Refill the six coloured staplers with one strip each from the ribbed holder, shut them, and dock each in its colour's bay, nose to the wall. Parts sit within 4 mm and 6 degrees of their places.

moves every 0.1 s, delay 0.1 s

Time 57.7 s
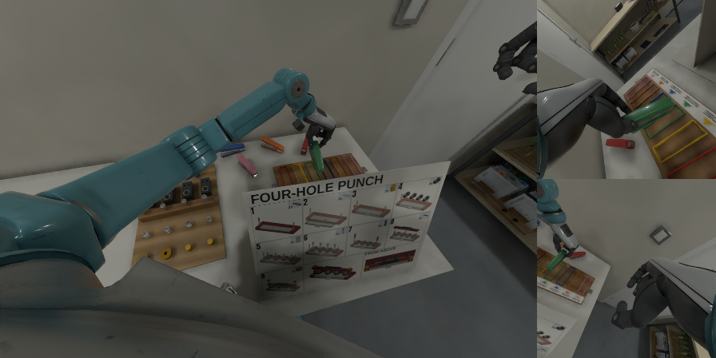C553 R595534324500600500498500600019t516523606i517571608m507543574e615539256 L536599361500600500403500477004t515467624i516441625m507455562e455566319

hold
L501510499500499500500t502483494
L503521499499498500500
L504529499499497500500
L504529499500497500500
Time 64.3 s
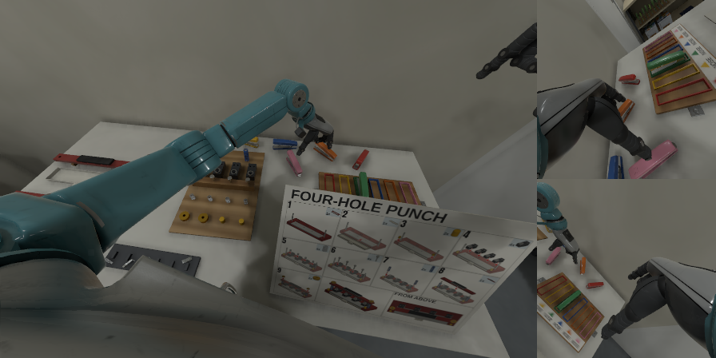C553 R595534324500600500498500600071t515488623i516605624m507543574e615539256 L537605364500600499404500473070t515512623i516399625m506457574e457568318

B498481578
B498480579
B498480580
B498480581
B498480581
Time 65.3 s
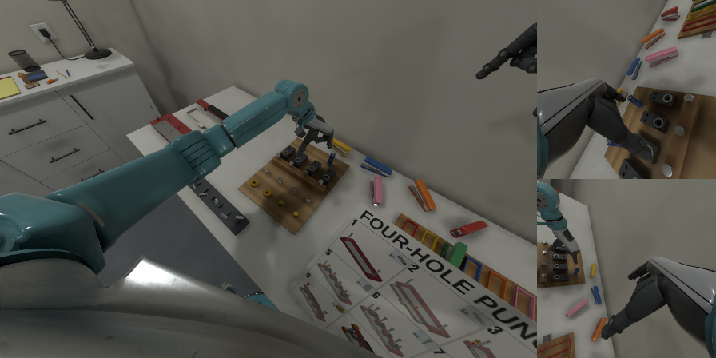C553 R595534324500600500498500600071t515488623i516605624m507543574e615539256 L537605364500600500404500473070t515513623i516399625m506457574e457568318

B498484565
B498485560
B499487555
B499488549
B499490543
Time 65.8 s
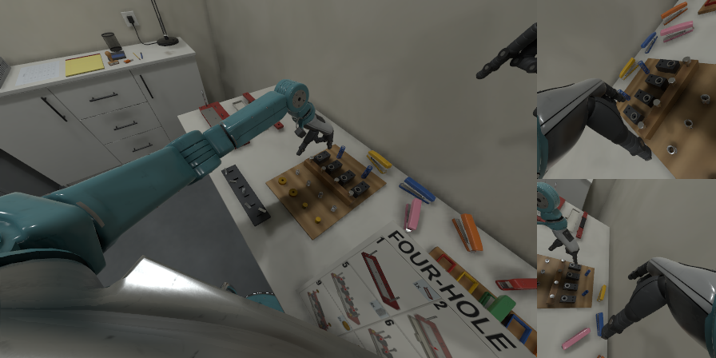C553 R595534324500600500498500600071t515488623i516605624m507543574e615539256 L537605364500600499404500473070t515513623i516399625m506457574e457568318

B499491536
B499493529
B499495523
B499496516
B499498508
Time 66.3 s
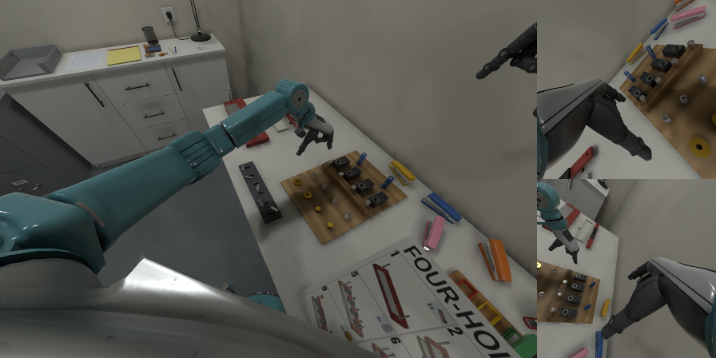C553 R595534324500600500498500600071t515488623i516605624m507543574e615539256 L538605364500600499404500473070t515513623i516399625m506457574e457568318

hold
hold
hold
hold
hold
hold
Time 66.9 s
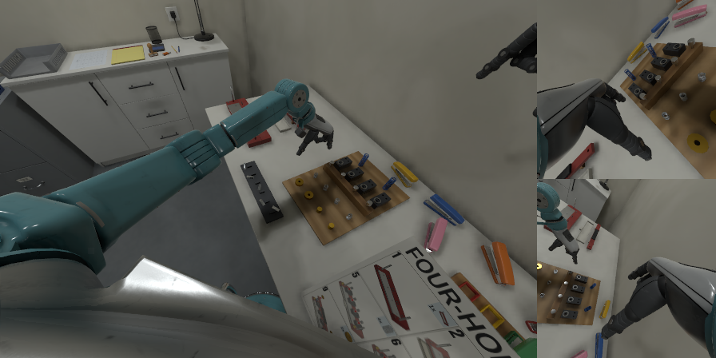C553 R595534324500600500498500600071t515488623i516605624m507543574e615539256 L537605364500600500404500473070t515513623i516399625m506457574e457568318

hold
R504510497500496500500t500504501i500496501e506504491 Lt500491501i500504500
R508521494500492500500t500510501i500490501e513508479 Lt500485501i500509500
R514532490500488500500t499511501i499488501 Lt500486500i500509500
R517540487500485500500t499513500i499487500 Lt500488494i500506498
R518544486500483501500t500512500i500487500 Lt500488487i499508489
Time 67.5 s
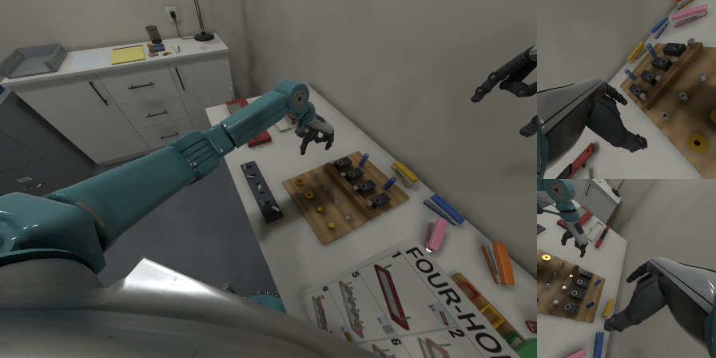C553 R600547320501600500481500598052t515501624i515591625m507543574e621546245 L537605364500600499404500473047t515495623i516410626m506457574e457568318

R518545487500483501500t500512500i500488500 Lt500489484i500511483
R519545487500483500500t500512500i500488500 Lt501491488i501510484
R519545486500483500500t500511500i500495500e503520476 Li501509492
R519545486500483500500t500509500i500495500e501519479 Li500503498
R518545486499483500500t500499500 Lt500497500
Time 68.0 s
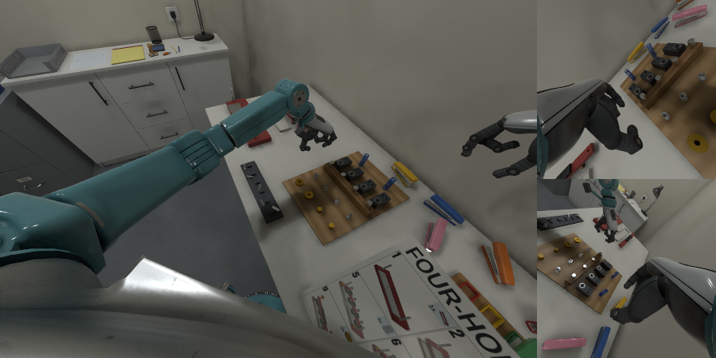C553 R610571313500600501451499587027t515518624i515577625m507543574e623557231 L537605364500600499404500473026t517482607i516426608m506457574e457568318

R518544486499483500500t501504499i501490499m500500499 Lt500496499i500502499m500500499
R518544487500483500500t500502500i500498500m500500501 Lt500499500i500502500m500499500
R519545487500483500500t500507499i500495499m499500500 Lt500500499i500502499
R518543487500484499500t500501500i500503500m499500501 Lt500496499i501506498m500500498
R513534489500487499500t500499500 Lt500501500i500501500m500501500
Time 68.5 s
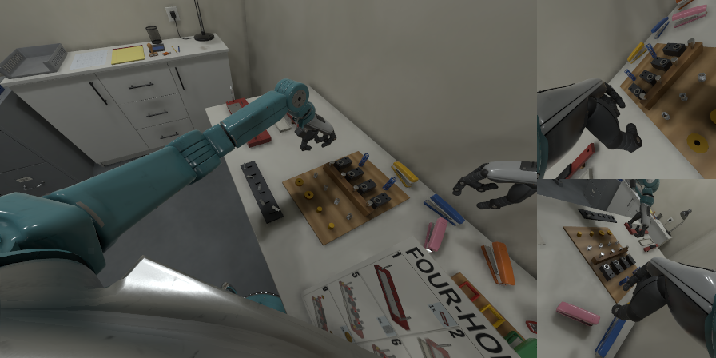C553 R620595306500600500427499568019t515523624i516570625m506543574e622564226 L537605364500600500404500473022t516479606i517429607m506456574e457568318

R509524492500491500500 Lt500497500i500503500m500500499
R505513496500495500500 Lt500501501i499497501m500500501
R502506499
R501501500499499499500
hold
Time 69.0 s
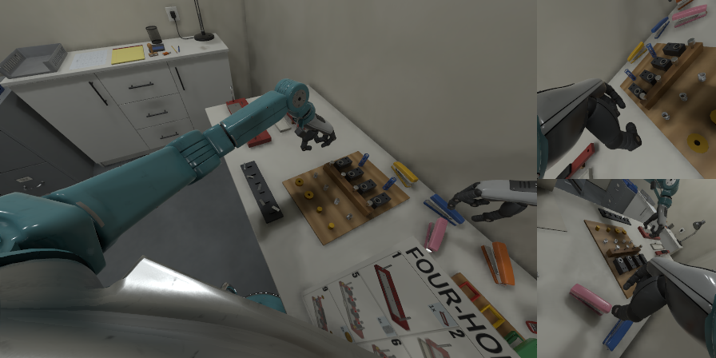C553 R623602303500600500421500561022t515521624i516573625m506543574e622565226 L537605364500600500404500473021t516478606i517428607m506457574e457568318

R500500500500500500500
hold
hold
hold
R500511500
R500522500
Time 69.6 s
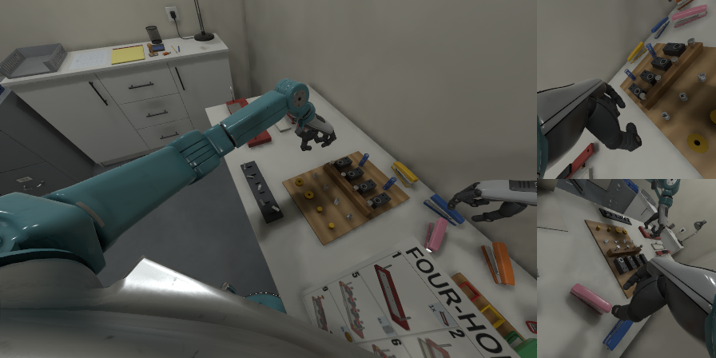C553 R623603304500600500421500561022t515521624i516573625m506543574e621566226 L537605364500600500404500473022t516479607i517428607m506457574e457568318

R499531500
R499534500
R500530500
R500522500
R500512500
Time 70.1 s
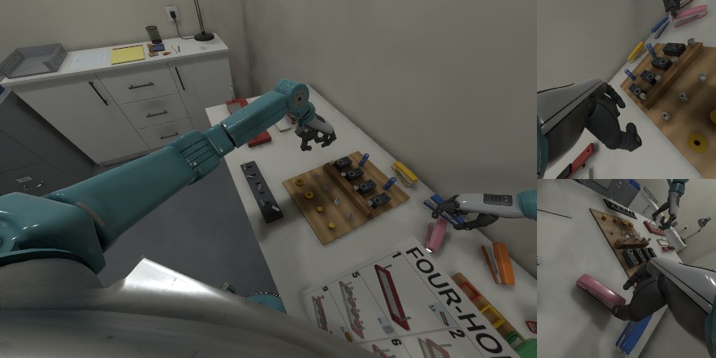C553 R623618303500600500421500561022t515521624i516573625m506543574e618571226 L537605364500600499404500473022t516479607i517428607m506457574e457568318

R500505500
R500502500
hold
hold
hold
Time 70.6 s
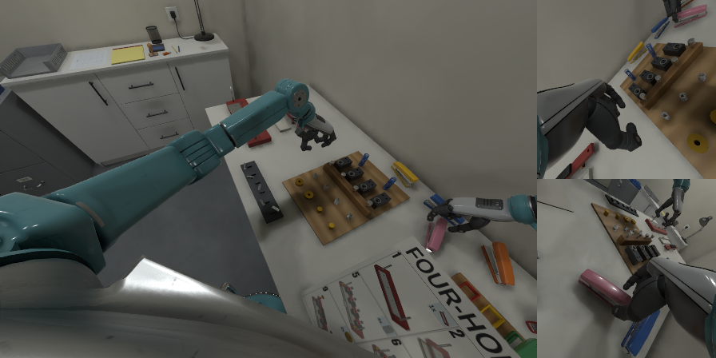C553 R622621304500600500421500561022t515521624i516573625m506543574e618572226 L537605364500600499404500473022t516479607i517428607m506457574e457568318

Rt500505500i499497500
hold
Ri500497500
Rt500503500i500496500
Rt500503500
Rt500503500i500496500
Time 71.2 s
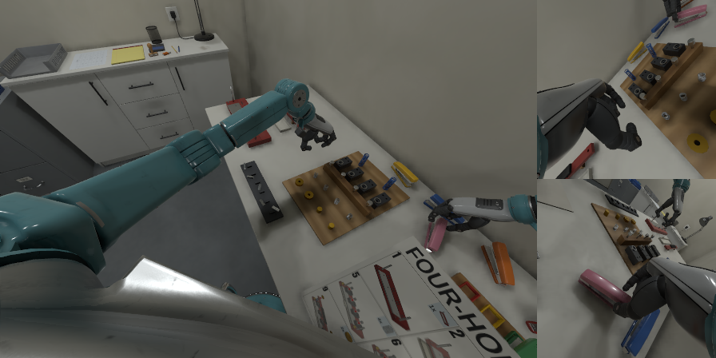C553 R623621303500600500421500561014t515526624i515569625m506543574e618572226 L537605364500600499404500473022t516479607i517428607m506457574e457568318

Rt500503500i500496500
Rt500503500i500496500
Rt500503500i500496500
Rt500503500i500496500
Rt500503500i500496500
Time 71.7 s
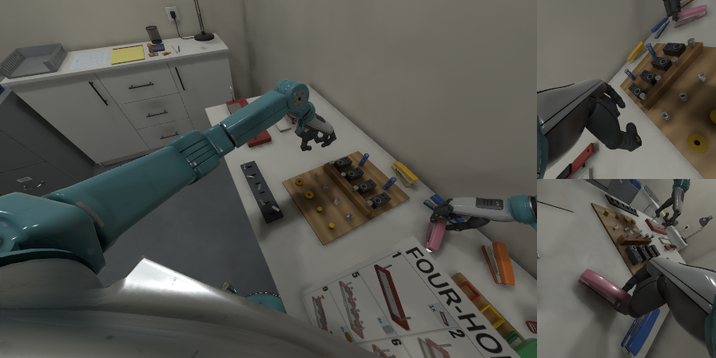C553 R623621303500600500421500561008t515531624i516563625m506543574e618572226 L537605364500600499404500473022t516479607i517428607m506457574e457568318

Rt500504500i500496500
Rt500499500i500495500
Rt500505498i500494498m500501499
Rt501512496i502489496m501500497
Rt502519494i503485494
R500494500m500500497 L496499498498500499500
